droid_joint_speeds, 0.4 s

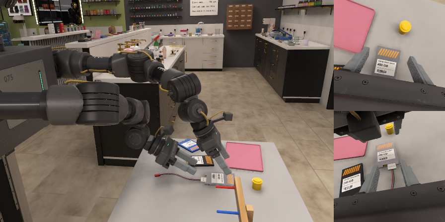R joints 89 -11 -116 82 -70 -57 6, 646 39 56, 87 -1 -50, -1 -100 0, 46. L joints 92 -1 -106 51 -59 -14 -38, 754 52 68, 53 0 -85, 0 -100 0, 85. Torso joints 717. Camera 688 -707 524, -15 93 -34, 99 15 -3

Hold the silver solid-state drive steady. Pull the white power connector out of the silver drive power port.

[-0.11, 0.00, -0.18, -0.28, 0.52, 0.06, -0.42, 0.58, -0.19, -0.15, -0.11, -0.43, 0.21, 0.11, -0.21, 0.23, -0.001]
